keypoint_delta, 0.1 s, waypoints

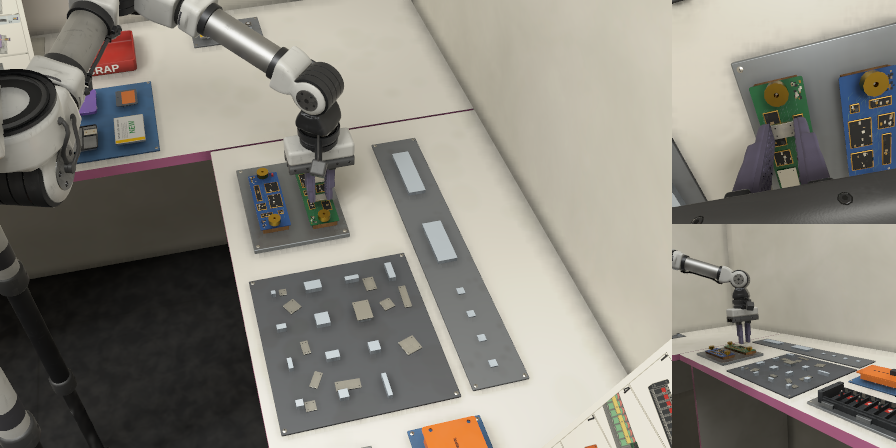R -32 965 987, 0 100 -1, -97 0 -24, 19. Base. Camera 1018, 0 73 69, 100 0 0

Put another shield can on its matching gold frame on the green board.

R505511526481500495519500505 B500500500
